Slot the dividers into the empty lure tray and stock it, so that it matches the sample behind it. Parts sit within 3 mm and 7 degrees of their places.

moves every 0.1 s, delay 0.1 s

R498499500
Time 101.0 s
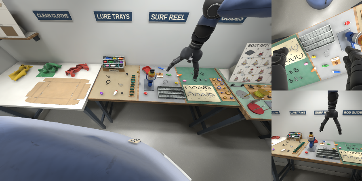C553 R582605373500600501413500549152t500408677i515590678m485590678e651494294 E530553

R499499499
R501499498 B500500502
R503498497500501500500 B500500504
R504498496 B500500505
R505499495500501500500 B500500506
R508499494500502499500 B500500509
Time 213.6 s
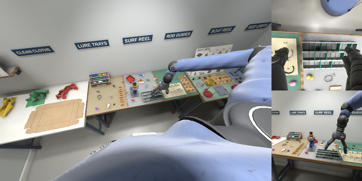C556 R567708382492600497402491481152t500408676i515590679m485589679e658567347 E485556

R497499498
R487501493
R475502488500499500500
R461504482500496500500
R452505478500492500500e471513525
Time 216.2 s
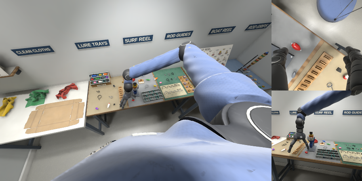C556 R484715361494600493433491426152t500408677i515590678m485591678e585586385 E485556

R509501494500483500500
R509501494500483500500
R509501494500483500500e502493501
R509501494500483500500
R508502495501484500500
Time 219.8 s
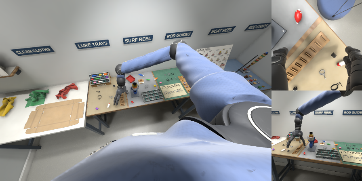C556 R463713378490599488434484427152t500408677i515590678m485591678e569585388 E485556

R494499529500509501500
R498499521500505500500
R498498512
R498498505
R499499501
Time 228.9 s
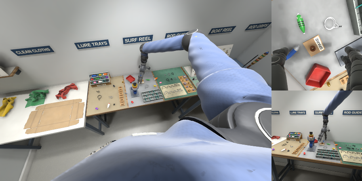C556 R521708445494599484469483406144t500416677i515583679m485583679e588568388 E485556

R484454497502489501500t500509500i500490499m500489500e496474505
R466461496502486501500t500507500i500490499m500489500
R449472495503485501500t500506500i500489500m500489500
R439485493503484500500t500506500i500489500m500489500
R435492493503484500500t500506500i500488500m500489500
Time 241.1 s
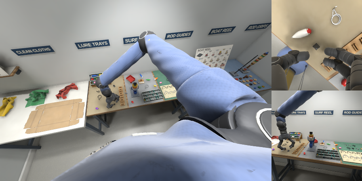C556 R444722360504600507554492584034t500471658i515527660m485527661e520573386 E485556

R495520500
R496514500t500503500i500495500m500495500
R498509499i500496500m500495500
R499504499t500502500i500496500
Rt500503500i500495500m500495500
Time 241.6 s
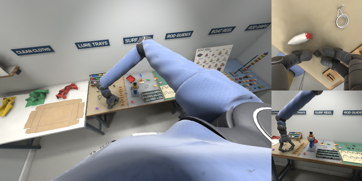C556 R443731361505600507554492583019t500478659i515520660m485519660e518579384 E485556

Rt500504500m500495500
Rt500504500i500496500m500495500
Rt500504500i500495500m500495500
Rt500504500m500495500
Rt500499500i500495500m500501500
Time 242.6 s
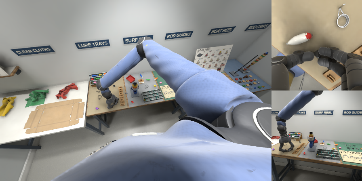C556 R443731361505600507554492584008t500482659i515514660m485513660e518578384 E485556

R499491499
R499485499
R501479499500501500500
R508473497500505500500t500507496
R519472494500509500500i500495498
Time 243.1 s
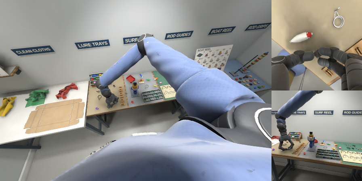C556 R443723361504600507556492583008t500482659i515514660m485513660e521572386 E485556

R536476491500514500500m500493497
R549484487499518499500t500508495i500494497m500493496
R556492485499520499500m500492496e547499508
R559497484500520499500t500509495
R560499484500520499500
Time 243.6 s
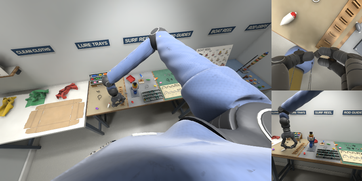C556 R467714355506600505578493562008t500482659i515514660m485513661e544569391 E485556

R559499484500520499500
R559499487500520499500
R560500490500520499500e561500498
R560500498500520500500e565497494
R560499505500520500500e570495490
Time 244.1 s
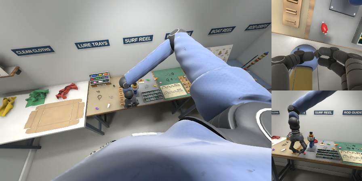C556 R500714349507600503596493528008t500483659i515514660m485513661e576571390 E485556

R558499514499520499500e570492487
R556499522499520499500
R553499528500520499500
R552499532500520499500
R550498533500520499500e558488477
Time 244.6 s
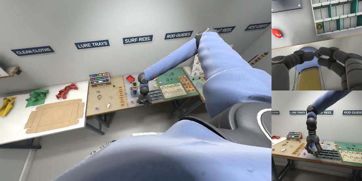C556 R530715360508600499599492490008t500483659i515514660m485513661e612566381 E485556

R549498533500520500500
R547500531501519500500e554503469
R544502528501517499500e548508470
R537506523501515499500e533505478
R528509519500512500500e519503486
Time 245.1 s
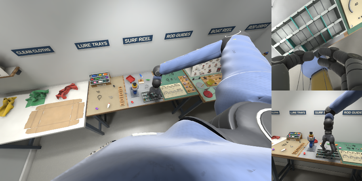C556 R556716377507600496590492456008t500483659i515514660m485513661e636566367 E485556

R517512512500508500500e510505492
R508513505501505499500e502506498
R502509501
R500504500
hold
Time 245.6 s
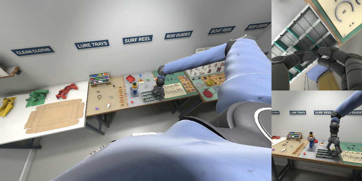C556 R563722382507600496584492446008t500483659i515514660m485513661e638568366 E485556

hold
hold
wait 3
R499498499
hold
R499498499500500501500
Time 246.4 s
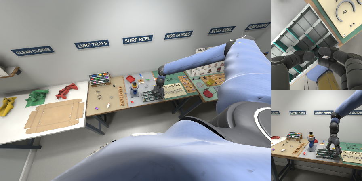C556 R563722382507600496584492447008t500483659i515514660m485513661e638568366 E485556

hold
R499498498500500500500
R498498499500499499500
R498498500500498499500
R499501500
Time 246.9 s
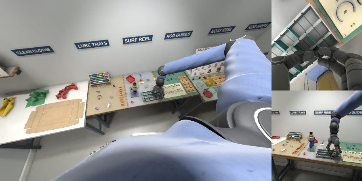C556 R562722382507600496585492448008t500483659i515514660m485513661e637568366 E485556

R500504499
R500503498
hold
R499499499
hold
hold
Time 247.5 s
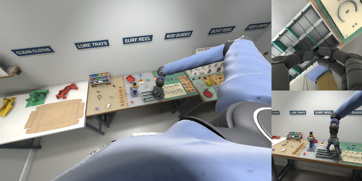C556 R563724382507600496585492448008t500483659i515514660m485513661e637569366 E485556

hold
R500499499t500504497i500497498m500496498
Rt500501500i500499500m500499500
R499499499t500498500i500502500m500502500
R499499499t500497500i500503500m500503500
Rt500495500i500505500m500505500
R499497499t500490500i500511500m500512500
R497486498t500489500i500513500m500514500
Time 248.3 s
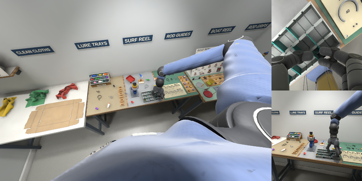C556 R563724382507600496585492448015t500479659i515517660m485516661e637569366 E485556

R492476494500498500500t500492499
R477476485500493500500t500496500
R461483477499489500500t500499500e477499516
R450490472499485500500m500500499e465502523
R444495469499483500500e457506526
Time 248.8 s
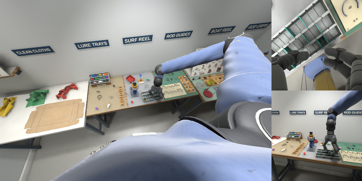C556 R550715376507600496591493459037t500469659i515529660m485529661e628566372 E485556

R444498466499483501500e453510524
R445498467499484501500
R445498467499484501500t500500499
R444499466499483501500
R445499467499483501500e441513516
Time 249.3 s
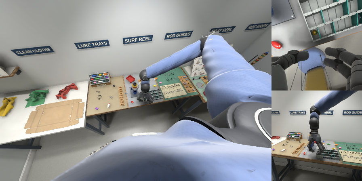C556 R521714358507600497599493489036t500469659i515529660m485529660e600573384 E485556

R443499468499483501500e437510515
R442498471500484501500e434508512
R441498474500484501500
R439498480499484501500
R438499485499483501500
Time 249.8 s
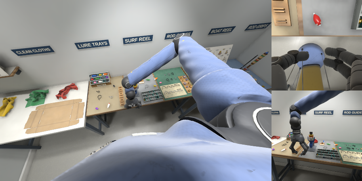C556 R490714343506600498598494521036t500469658i515529660m485529660e562578390 E485556

R438499492500483502500
R436499498500483502500
R436499503500484502500e446497495
R436499505500484502500
R436498506500483502500
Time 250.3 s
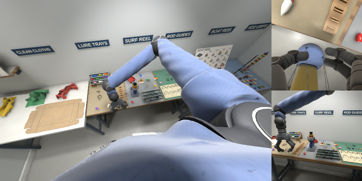C556 R456714342505600499586496551036t500469658i515529660m485529660e531578388 E485556

R437498505500483502500
R437498506500484502500
R437499506500484502500
R440500505500484502500
R444501505500485502500
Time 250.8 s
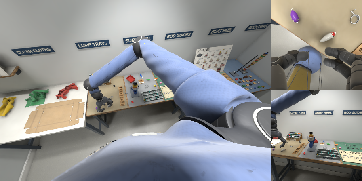C556 R422714345503600499566499575036t500469658i515529660m485529660e504577380 E485556

R452503504501488502500
R462505503501490502500
R476509502501493502500
R487511501500496502500
R494508500
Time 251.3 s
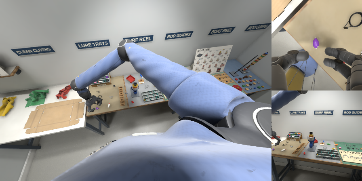C556 R401718348501600500550500587037t500469658i515529660m485529660e490578372 E485556

R498504499
hold
R500499499501500500500
hold
hold
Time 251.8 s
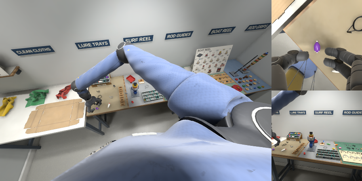C556 R400720348500600500549500587037t500469658i515529660m485529660e489579371 E485556

hold
hold
R501499499
R502500499
hold
R501499499
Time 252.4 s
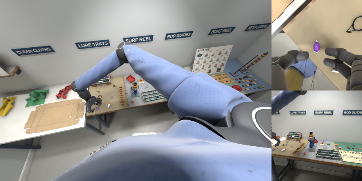C556 R400720348500600500550500587037t500469658i515529660m485529660e489579372 E485556

hold
hold
R498509500500497500500t500505500i500495500m500495500
R496518501500494500500
R496519501500495500500i500495500e497519493
R497514500t500503500i500495500m500495500e504524495
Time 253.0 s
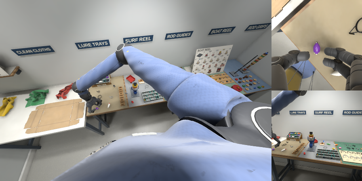C556 R399725349500600500545500589029t500473658i515525660m485525660e487583370 E485556

R500509499500499500500i500495500m500495500e505517497
R500504500t500502500i500495500e502508498
R500501500t500503500i500495500m500495500e501502499
Rt500504500i500495500m500495500
Rt500504500i500495500
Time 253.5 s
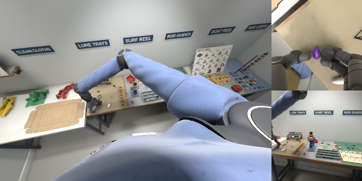C556 R399729349500600499543500590019t500477658i515518660m485519660e488588369 E485556

Rt500504500i500495500m500495500
Rt500504500i500495500m500495500
Rt500499500i500499500m500500501
Rt500503498i500498498m500498498
Rt500505496i500496497m500496497
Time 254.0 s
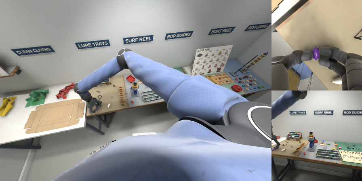C556 R399729349500600500543500590013t500479659i515514661m485515661e488588369 E485556

R500498499t500507496i500495497m500495497
R500496499
R500494499t500508496i500493497m500494497
R501491499
R501485499
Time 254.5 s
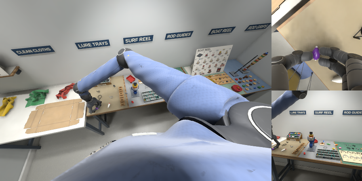C556 R399727349500600500543500590013t500479659i515514660m485515660e489586369 E485556

R503478499500501500500
R513474499500506500500
R527475501500512500500
R545481502500518500500
R558489502500522500500
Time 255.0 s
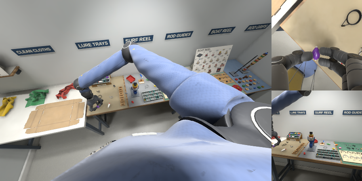C556 R411715349500600500558500581013t500479659i515514660m485515660e502581378 E485556

R564495502500524500500
R565498501500525499500
R565500501500525499500
R563500501499524499500
R563500501499524499500
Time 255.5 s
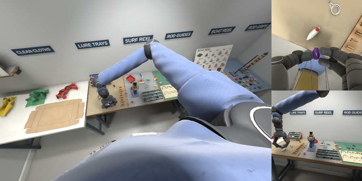C556 R445714350499600500589501546013t500479659i515514660m485515660e535584387 E485556

R564500501500524499500
R563500502500524499500
R564499502500524499500
R565499501500524500500
R564500501500524500500e569498492
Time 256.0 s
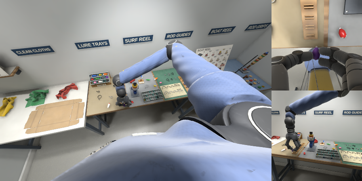C556 R481714352499600501600501502013t500479659i515514660m485515660e572586387 E485556

R563500502500524499500e568495490
R562499502500524499500e569496485
R563499505500525500500e572493480
R562499509500524500500e572491476
R561499515500524499500t500509495i500493496m500495498e570490473
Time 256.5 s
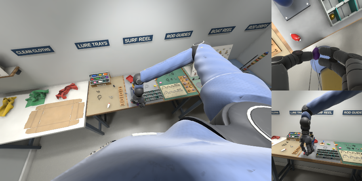C556 R515714355499600501590502457013t500479659i515514660m485515660e610582379 E485556

R559499521499524499500e565487471
R555499528500524500500e559485470
R553499535500524500500
R549499539500524500500
R547499540500524500500
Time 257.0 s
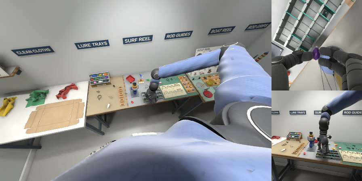C556 R545715372499600501561501421013t500479659i515515660m485515660e639576363 E485556

R545499539501523500500
R542501537501522499500e525490482
R536503531500519499500
R527505525500515500500
R518509516501510500500
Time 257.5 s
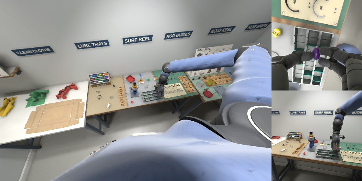C556 R566716391499600501527501404013t500479659i515515660m485515660e650572354 E485556

R510511508501506500500
R504509503
R501504501
hold
hold
